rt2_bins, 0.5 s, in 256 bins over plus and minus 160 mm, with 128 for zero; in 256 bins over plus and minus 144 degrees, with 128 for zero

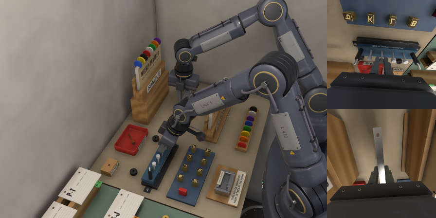R 529 -163 116, 0 0 -100, -100 6 0, 17. L 536 69 79, 39 -2 -92, 6 100 0, 12. Base. Camera 247 808 962, 27 -70 -66, -94 -33 -3

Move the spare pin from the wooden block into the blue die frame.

0 128 128 128 128 128 128 254 128 128 125 128 128 128 192 128 128 128
